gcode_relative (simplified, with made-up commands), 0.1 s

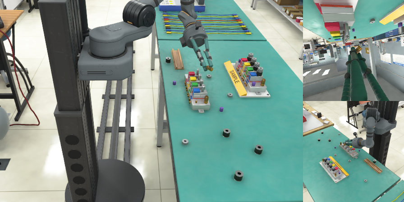R 473 48 136, 19 -89 -41, 75 40 -52, 20. Base. Camera 165 -1079 759, 5 81 -58, 100 -5 3

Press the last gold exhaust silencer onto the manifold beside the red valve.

G91 G1 X-2.3 Y17.0 Z0.9 A-4.3 B7.3 C2.9 S15.4
